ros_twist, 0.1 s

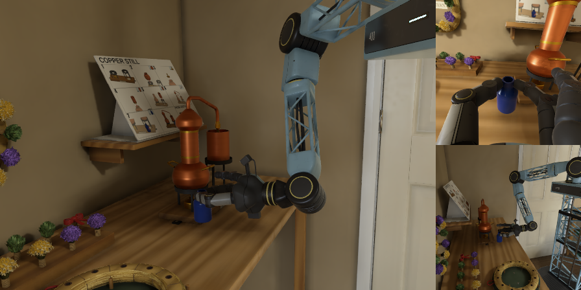R 530 -286 915, 93 -34 -14, -34 -94 1, 19, tips 0 -22 175, 30 95 176, 0 19 176, -30 108 170. Camera 366 659 1227, 13 -97 -18, -99 -13 -2

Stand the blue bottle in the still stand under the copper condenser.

twist: {linear: {x: -0.132, y: -0.199, z: 0.011}, angular: {x: 0.00, y: 0.00, z: 0.00}}
gripper: {position: 0.004}
thumb: {thumb_x: 0.000, thumb_y: 0.000, thumb_z: 0.000}
index: {index_x: 0.000, index_y: 0.000, index_z: 0.000}
middle: {middle_x: 0.000, middle_y: 0.000, middle_z: 0.000}
ring: {ring_x: 0.000, ring_y: 0.000, ring_z: 0.000}
